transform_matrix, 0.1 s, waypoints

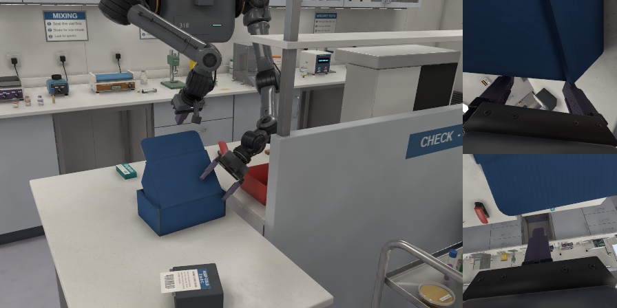R 303 -177 312, -67 -6 -74, 10 -100 0, 0. L 475 -122 122, 19 -79 -58, 48 59 -65, 90. Base. Camera 1613 -672 725, -82 44 -36, 46 89 3
right matrix: 0.738 0.098 -0.667 0.303 0.074 -0.995 -0.065 -0.177 -0.671 -0.001 -0.742 0.312; gripper: 0.000
left matrix: -0.857 0.478 0.194 0.475 0.148 0.589 -0.795 -0.122 -0.494 -0.652 -0.575 0.122; gripper: 0.090
base: 0.000 0.000 0.000

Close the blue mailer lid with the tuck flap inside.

right matrix: 0.739 0.099 -0.667 0.305 0.075 -0.995 -0.065 -0.180 -0.670 -0.002 -0.742 0.292
left matrix: -0.858 0.478 0.188 0.472 0.151 0.585 -0.797 -0.124 -0.491 -0.655 -0.575 0.121
